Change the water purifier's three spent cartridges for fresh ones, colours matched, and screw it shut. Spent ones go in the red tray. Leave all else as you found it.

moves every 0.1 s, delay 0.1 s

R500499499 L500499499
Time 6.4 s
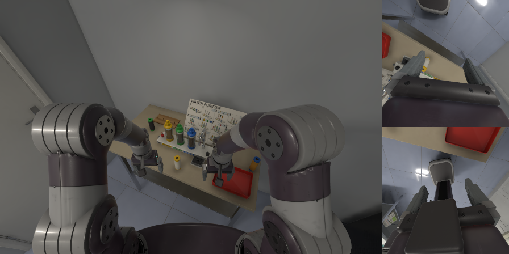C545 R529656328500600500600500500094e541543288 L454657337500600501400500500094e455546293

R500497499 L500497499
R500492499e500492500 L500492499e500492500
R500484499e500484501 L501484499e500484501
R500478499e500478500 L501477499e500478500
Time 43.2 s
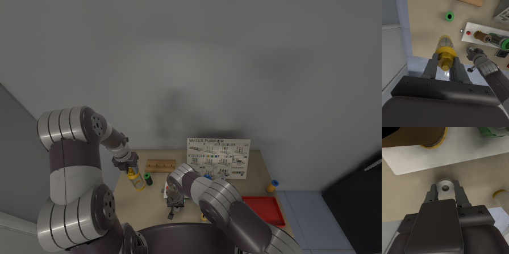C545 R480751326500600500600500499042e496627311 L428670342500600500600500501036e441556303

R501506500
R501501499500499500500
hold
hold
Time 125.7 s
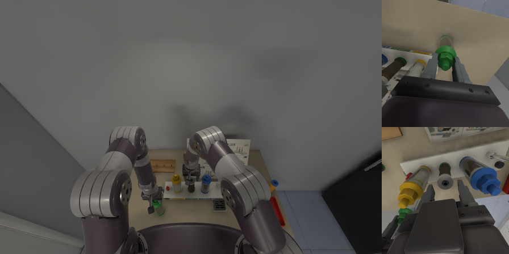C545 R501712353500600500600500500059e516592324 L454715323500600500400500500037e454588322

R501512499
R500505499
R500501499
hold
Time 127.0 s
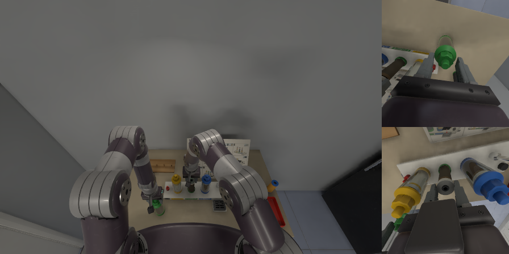C545 R501715353500600500600500500042e516596325 L454713323500600500400500500053e454586321

R503475493 L500469500
R505485485500501500500 L497473505500499500500
R507499476 L494481512500499500515
R510512468e499499498 L490494519500498500500e492498497
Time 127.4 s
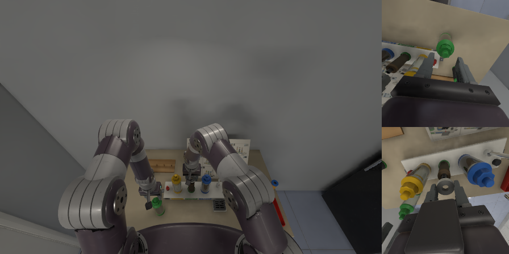C545 R502706350500600500600500500042e517587323 L453702325500600500400500499053e454575317

R511520464e498502501 L487505524e489510502
R511527462 L483512530500499500500
R510532464 L480516535500499500500
R508537471 L478519538
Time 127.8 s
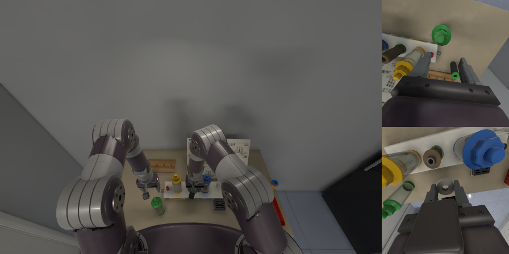C545 R506714336500600500600500500042e514589322 L448702335500600500400500497068e449578318

R506539479500499501500e492537507 L477520540
R504540487 L477520540
R503540494 L478520540501501501500
R502539497 L479518536501502501500
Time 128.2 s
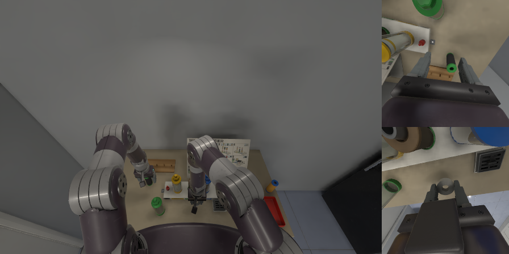C545 R509731327500600499600500500042e511604324 L438711352501600499400501497068e443590326

R501537498 L483515530501502500500
R501532498 L488511522
R501524499 L492507514501501501500
R501517499 L496502507
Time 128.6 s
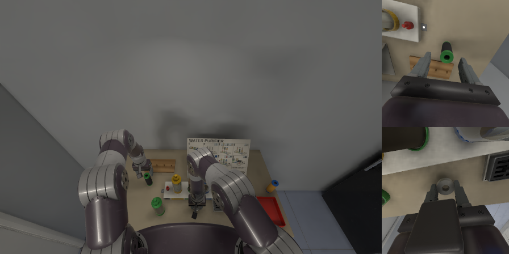C545 R509747326500600499600500500042e511621324 L430718365501600499400501499068e438601330

R501512499
R501506499 L501499499501500500500
hold
hold
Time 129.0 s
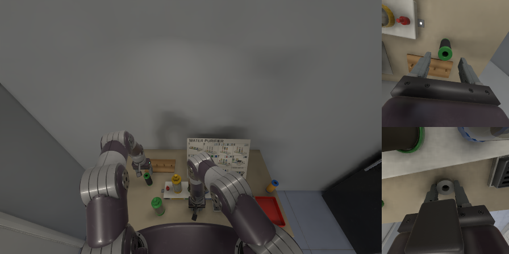C545 R509753326500600500600500500042e511626324 L429719367500600500400500500068e438603331

hold
R501499499500500500517
hold
hold
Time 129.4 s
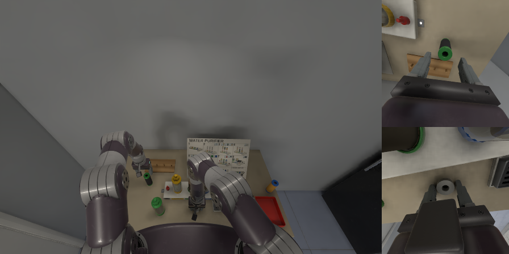C545 R509753326500600500600500500059e511626324 L429719367500600500400500500068e438603330

hold
R501494499 L501504499
R501484499 L501513498
R501472500 L501522498
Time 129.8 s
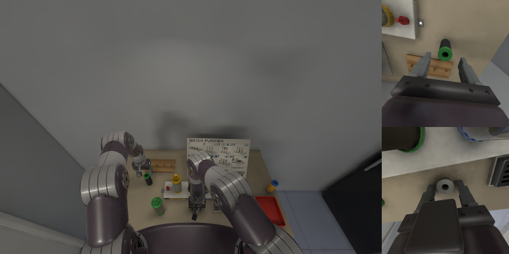C545 R509751326500600500600500500059e511626324 L429721367500600500400500500068e438604331

R501462500 L501527498
R500456500 L501526498
R500453501 L501521498
R499453506 L501513499
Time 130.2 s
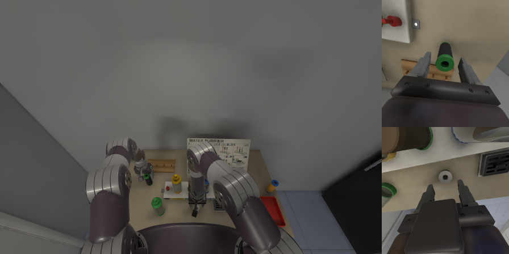C545 R509735326500600500600500500059e511611324 L429732366500600499400500500068e438614332

R497454514
R494457523500501499500
R492462532
R490469537 L501499499
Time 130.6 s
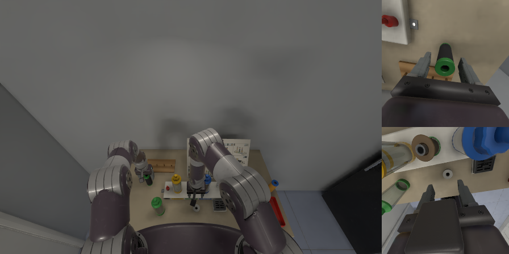C545 R507716334500600501600500500059e514592322 L429734367500600500400500500068e437617332

R490475537
R491484533
R493496527
R496509519
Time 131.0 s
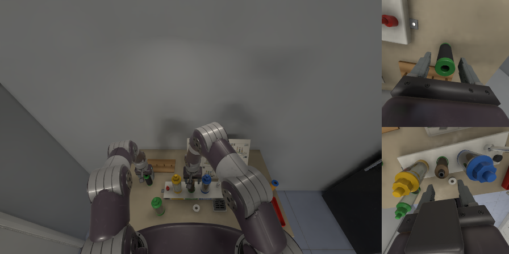C545 R502707349500600500600500500059e516586323 L429735366500600500400500500068e437617332

R499522509
R500530502
R501533499
R501529499
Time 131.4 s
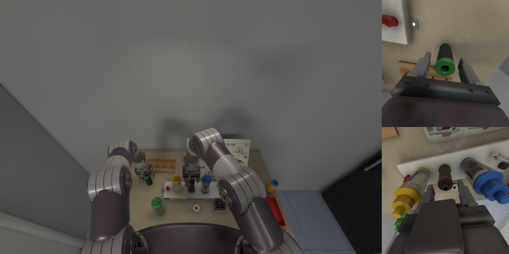C545 R501717353501600499600499500059e515596326 L429735366500600500400500500068e437617332

R501523498
R501514498
hold
R501500499
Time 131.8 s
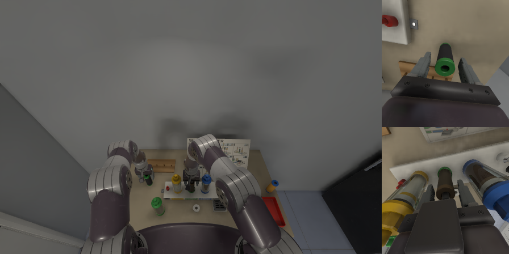C545 R501726352501600500600499500059e515605327 L429735366500600500400500500068e438617332

hold
hold
R501499499500500500460 L501499499500500500460
R501499499500500500460 L501499499500500500460
R501499499500500500460 L501499499500500500460
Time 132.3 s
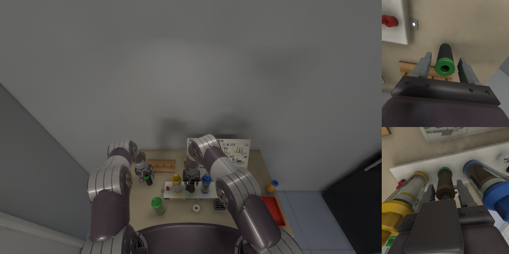C545 R501726353500600500600500500041e515605328 L429735366500600500400500500050e437617332

L501499499500500500490
R501494499 L501493499500500500490
R501483499 L501483499500500500490
R500471499 L501471499
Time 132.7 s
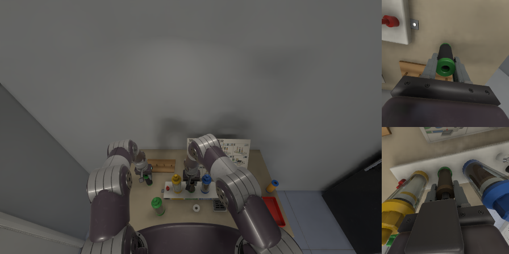C545 R502725352500600500600500500040e515605327 L429733366500600500400500500038e438616331

R501460499 L501462498
R501454499 L501456498
R501452499 L501453499
R501454499 L501454499
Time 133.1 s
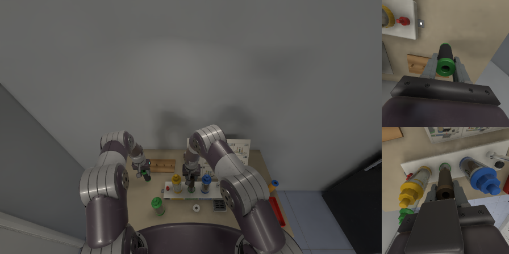C545 R501708353500600500600500500040e516591325 L429717366500600500400500500038e438603330

R501454499 L501453499
R501458497500499500500 L501453499
R501465492500497500500 L501453499
R501474483499493500500 L503453499
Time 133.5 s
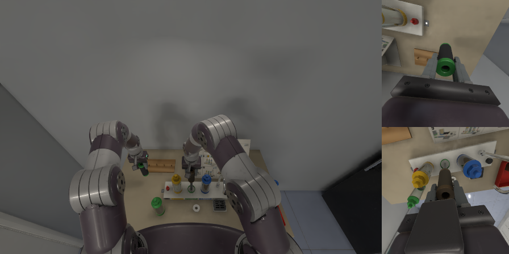C545 R501690352500600501600500501040e519576319 L429698366500600500400500500038e439587326

R501486474499489500500 L508453498
R501496465500486500500 L517457497
R502502457500483500500 L529463496
R508505454499481500500 L539473493
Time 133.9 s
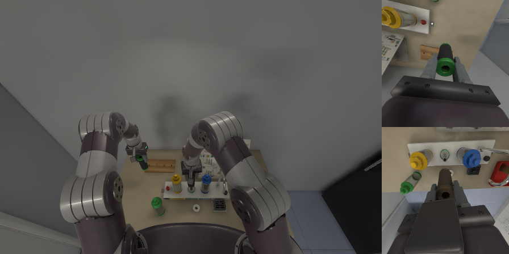C545 R501685340500600501598500518040e519567312 L433679366500600500400500500038e442573319

R516506455499481500500 L547485492
R527506462499485500500 L552493492
R538505474499491500500 L554497492500500500500
R547505483499497500500 L556499492500501500500
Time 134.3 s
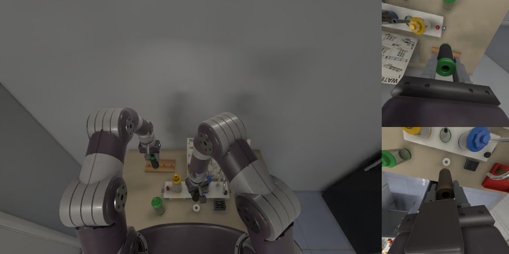C545 R510688324500600500591500541040e519564308 L453674364500600500400500500038e453566316

R552505490500502500500e533502507 L556499492e517500500
R555506492500506500500 L556499491e529501497
R555506493500509500500 L556499491500501500500
R555505494500510500500 L555498491
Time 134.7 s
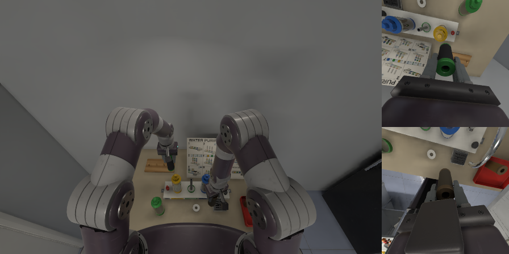C545 R532690320500600500592500538040e532564311 L476673360499600500400499501038e465565314

R555504495499511500500 L552499491
R555504495500512499500 L546500492
R555505495500512499500 L536500494
R555504495500512498500 L524501495
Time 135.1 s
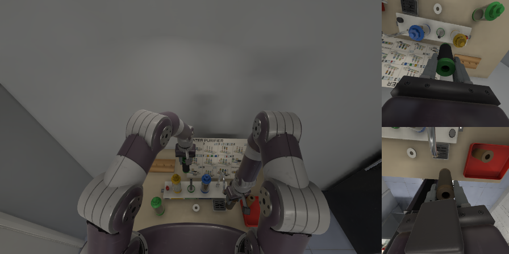C545 R555693317499600500597501523040e553566314 L496673358499600500400499501038e476566312

R554505494500512498500 L514505497500499499500
R554504496500511499500 L507506498500498499500
R554505495500509499500
R554506494500507500500
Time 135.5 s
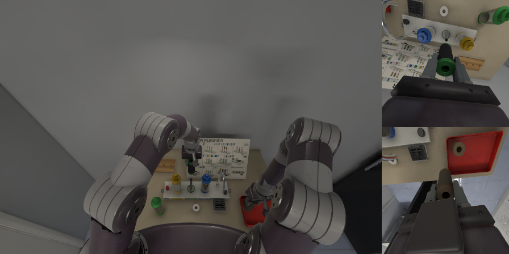C545 R579696316500600500600500508040e573569310 L502675357500600500400500500038e480569313

R555506495500506500500
R553504495501504500500
R550503495501503499500
R540503495
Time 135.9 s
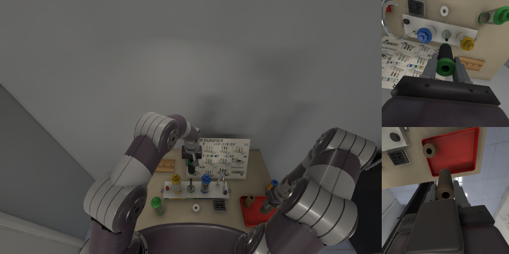C545 R601699314499600500600501501040e590573304 L501675357500600500400500500038e480569313

R528502496
R517500498500500499500
R507499500
hold
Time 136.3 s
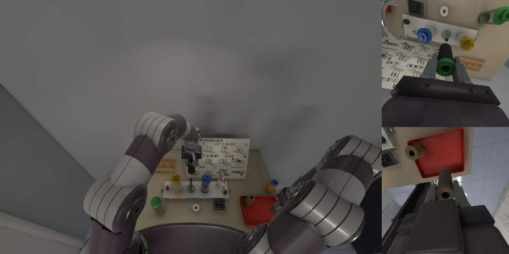C545 R612700313500600500600500500040e597576300 L501675357500600500400500500038e480569313

hold
hold
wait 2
R498499499 L497499499
hold
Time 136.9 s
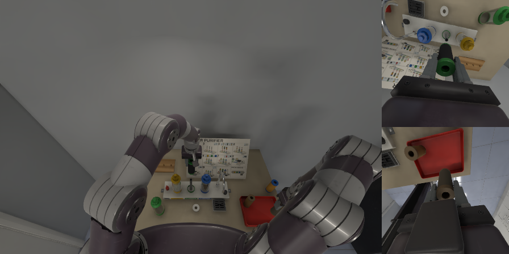C545 R612700313500600500600500500040e597576300 L501675357500600500400500500038e480569313

hold
hold
hold
L499506494
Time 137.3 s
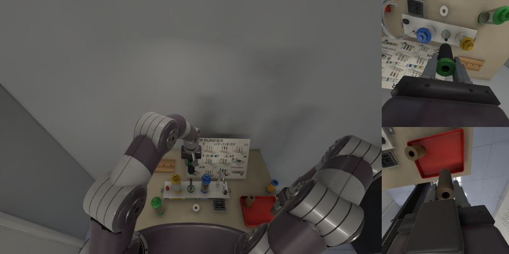C545 R612700313500600500600500500040e597576300 L501675357500600500400500500038e480569313

L498515491
L498524490
L498528492
L498526495
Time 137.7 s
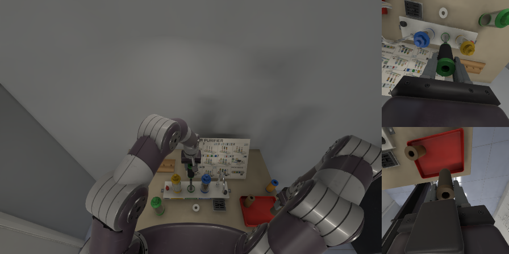C545 R612700313500600500600500500040e597576300 L501683354500600500400500500038e481571314

L498522497
L499516498
L499510499
L499507499
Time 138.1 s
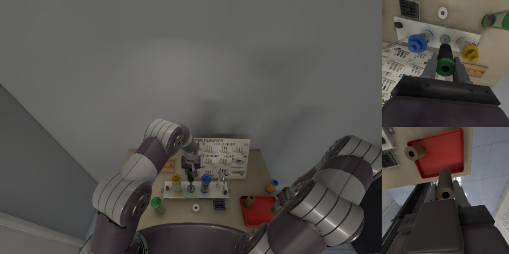C545 R612700313500600500600500500040e597576300 L501692354500600500400500500038e483578317

L499506498
L499504498
hold
hold
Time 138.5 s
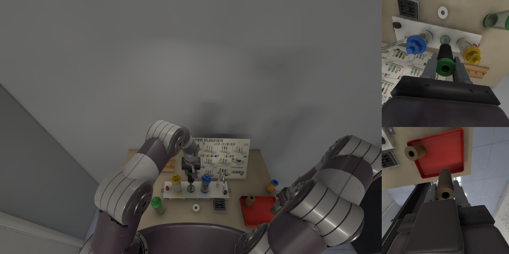C545 R612700313500600500600500500040e597576300 L501695354500600500400500500038e483580318

hold
R499507499 L499507499
R499516499 L498517499
R499526499 L499527499
R499533499 L499532500
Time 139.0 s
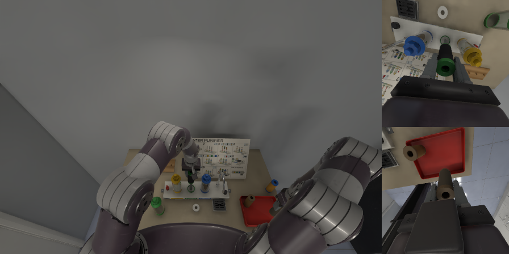C545 R612704313500600500600500500040e599579301 L501698354500600500400500500038e484583320

R500537499 L499534500
R500537499 L499534499
R499534498 L498533498
R498529498 L498530498
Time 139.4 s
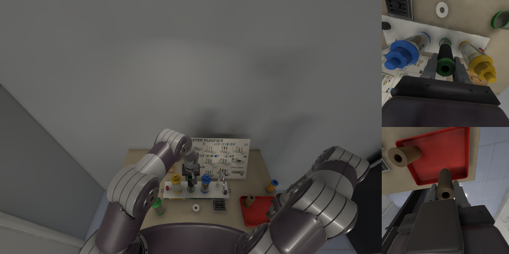C545 R612719313500600500600500500040e603594304 L501713354500600499400500500038e486595323

R499521499 L498523499
R499514499 L499516499
R499509499 L499511499
R499507498 L499509498
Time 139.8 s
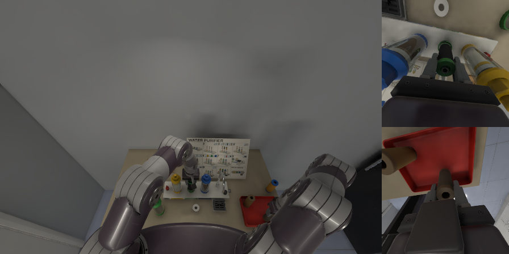C545 R612730313500600500600500500040e605604306 L501724354500600500400500500038e486605325

R499504499 L499504499
hold
hold
hold
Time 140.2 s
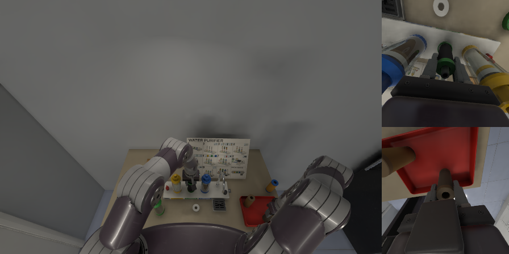C545 R612732313500600500600500500040e605606306 L501726354500600500400500500038e487607326

R499500499500500500517 L499500499500500500518
hold
hold
hold
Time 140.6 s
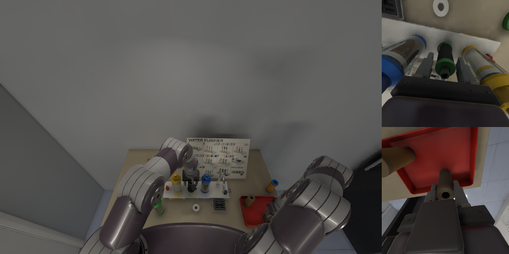C545 R612732313500600500600500500040e605606306 L501727354500600500400500500056e487607326

hold
hold
hold
hold
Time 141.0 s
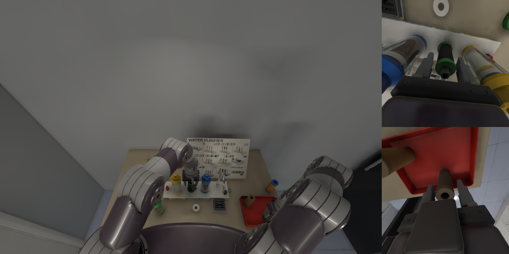C545 R612732313500600500600500500057e605606306 L501727354500600500400500500056e487607325

R499493499 L499494499
R499483499 L499485499
R499473499 L499475499
R499467499 L499466499
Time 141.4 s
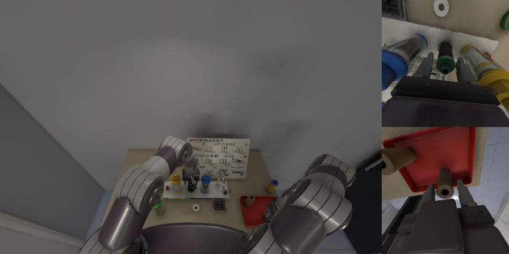C545 R612728313500600500600500500057e605603306 L501723354500600500400500500056e486604325

R494467499 L498462498
R486473499500501500500 L497464496
R478484499500502500507 L492470491499502500500
R470496500500503501500 L487479484499504500500
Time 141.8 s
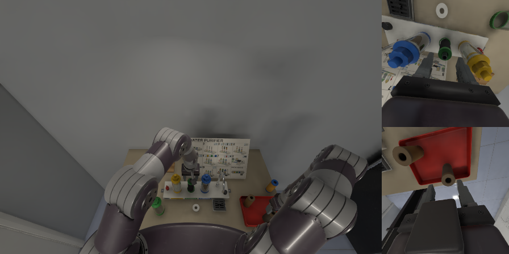C545 R609716313501600501600499499061e601591305 L500708353500600501400500500056e485591322

R461505501499503501500 L481487477500504500500
R454509501500502500500 L477493471500505501500
R448510499 L472497465500506501500
R446511499 L469499461499506500500
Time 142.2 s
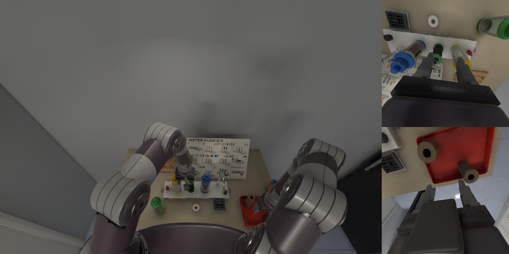C545 R592718313501600500600499495064e593591311 L492703343500600501400500507056e481582318

R445511499500498501500 L465499462499505500500
R445512500500496501500 L460498466500503500500
R445512500501494501500e451518530 L456498472500500500500e471494494
R446512500501492501500 L453499480499496500500
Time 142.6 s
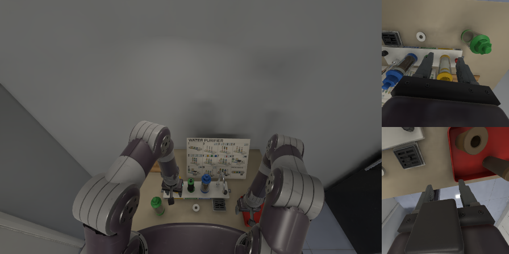C545 R569724314501600499600499499064e575597322 L477702328500600501401500513056e474577315

R446512500501491501500 L453499488499493500500
R446511500501491501500 L456499494500492500500
R446511500501491501500 L465500498500493500500
R446512500500491501500 L476500499500494500500
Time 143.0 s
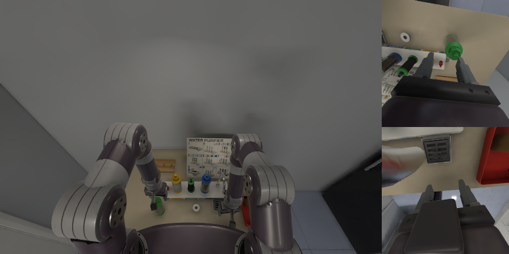C545 R547729313501600500599499512064e549604330 L459702323500600500400500504056e460576313

R447512501500492502500 L487500500
R449512501500493502500 L495500500
R452512503
R456512506500500501500
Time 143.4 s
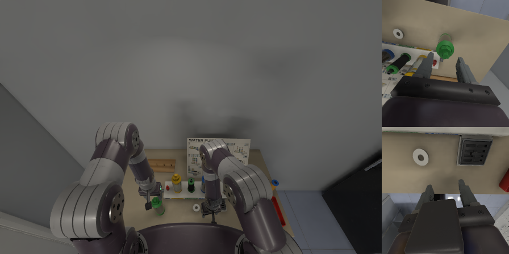C545 R524734314501600500598499522064e522608325 L454702324500600500400500500056e454576314

R464511514500506501500
R473511524500513501500
R483510528500515501500
R493507523500512501500
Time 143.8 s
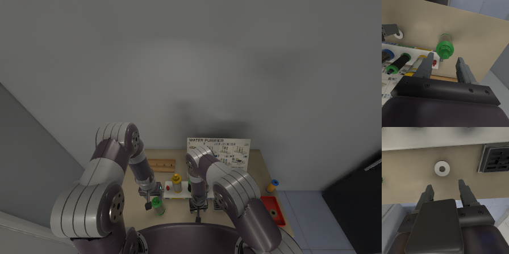C545 R510739321501600500600499510064e510612321 L454702324500600500400500500056e455576314

R499503515501508501500
hold
hold
hold
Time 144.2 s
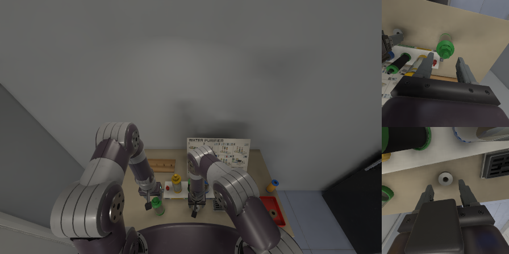C545 R509741326500600500600500500064e511614323 L454702323500600500400500500056e454576314

hold
hold
hold
R502500500 L502499500
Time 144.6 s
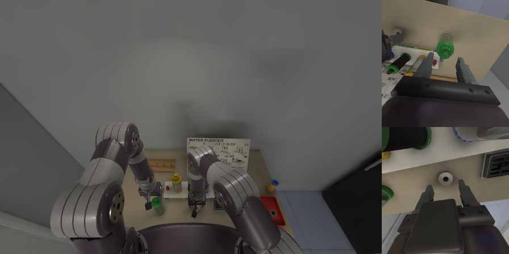C545 R509741326500600500600500500064e511614323 L454702324500600500400500500056e454576314

hold
hold
hold
R500506499 L501507499
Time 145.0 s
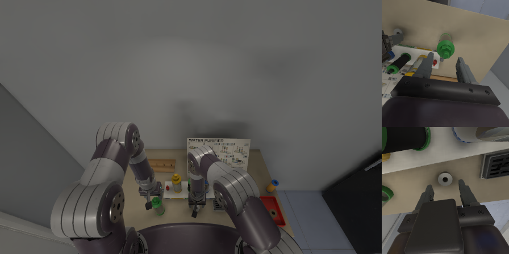C545 R509741326500600500600500500064e512614323 L454702324500600500400500500056e455576314

R500514499 L501515498e500515513
R501520499 L500520498e500520518
R501521500 L500521499e500521517
R501518499 L501519499
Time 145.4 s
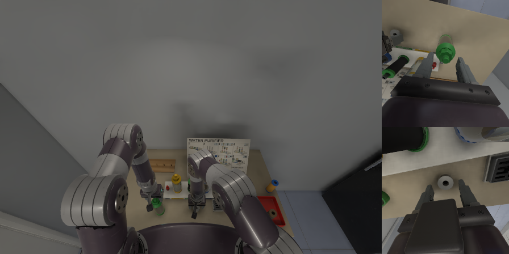C545 R509748327500600500600500500064e512620323 L454709324500600500400500500056e455581318

R501512499 L501513498
R501506498 L501506497
hold
hold
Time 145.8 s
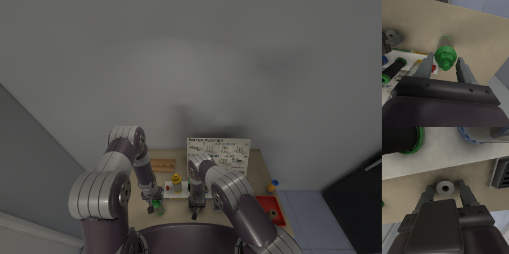C545 R509752326500600500600500500064e512625323 L454714323500600500400500500056e455587322

L500499500
R500499500500500500460 L500499500500500500460
R500499500500500500460 L501499500500500500460
R500499499500500500460 L501499499500500500460
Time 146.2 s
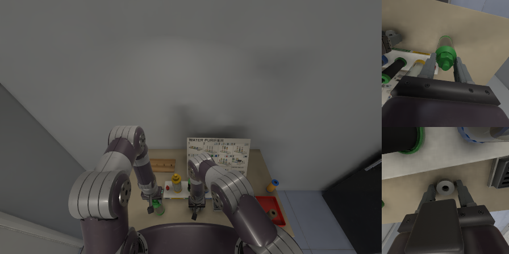C545 R509752327500600500600500500042e512625323 L454714323500600500400500500037e454587322

R501499499500500500490 L501499499500500500490
R501498499500500500490 L501498499500500500490
R501490499500500500490 L501490499500500500490
R500479499 L500480499
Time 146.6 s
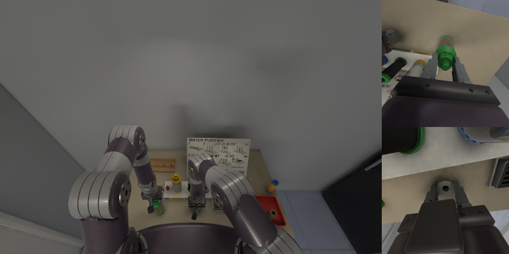C545 R509751326500600500600500500042e512625323 L454713323500600500400500500037e455587322

R500468499 L500469498
R501460499 L501461498
R500456501 L501457499
R500456503 L501455499
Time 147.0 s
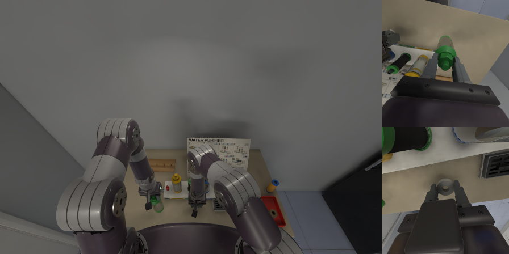C545 R509737327500600500600500500042e512613323 L454699323500600500400500500037e455575316

R499456507 L501453500
R497455513e509460491 L501452501
R494457521 L501455500
R493460529500501500500 L501462499
